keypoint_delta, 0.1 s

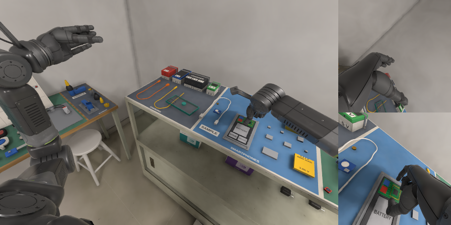R 356 442 465, -2 100 6, 61 -3 79, 33, tips 15 14 109, 15 81 111, 6 43 69, -10 41 59, -22 40 54. L -218 91 455, 85 1 52, 52 4 -85, 96, tips 15 12 123, 21 -106 124, 4 -106 125, -13 -107 122, -28 -104 102. Base. Head 22 40. Camera 467, 0 65 76, 100 0 0

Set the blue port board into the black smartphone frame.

R500498500498499497503499504t500500500i500500500m500500504r500499504l500500504 L500500500500500501500501501 B500500500
